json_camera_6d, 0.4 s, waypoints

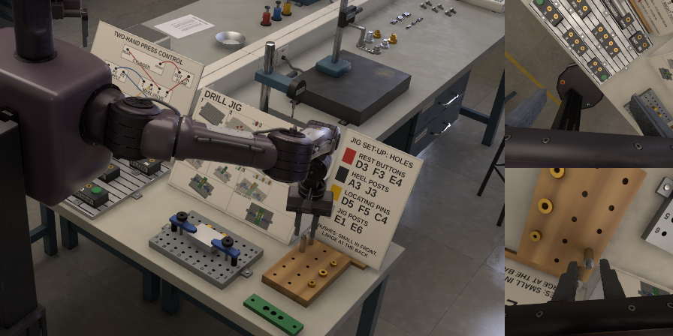R 134 161 1879, -8 82 57, -99 -13 5, 28. L -478 -316 1840, -8 82 57, 99 -1 16, 110. Base. Camera 1274, 8 -82 -57
{"right": {"position": [0.134, 0.161, 1.879], "rotation": [-0.115, 0.556, -0.823, -0.990, -0.132, 0.049], "gripper": 0.028}, "left": {"position": [-0.478, -0.316, 1.840], "rotation": [-0.140, -0.572, 0.808, 0.987, -0.012, 0.162], "gripper": 0.110}, "base": [0.000, 0.000, 0.000]}

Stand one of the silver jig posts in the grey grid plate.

{"right": {"position": [0.131, 0.184, 1.895], "rotation": [-0.115, 0.556, -0.823, -0.990, -0.132, 0.049], "gripper": 0.028}, "left": {"position": [-0.478, -0.316, 1.840], "rotation": [-0.128, -0.570, 0.811, 0.988, -0.001, 0.155], "gripper": 0.110}, "base": [0.000, 0.000, 0.000]}
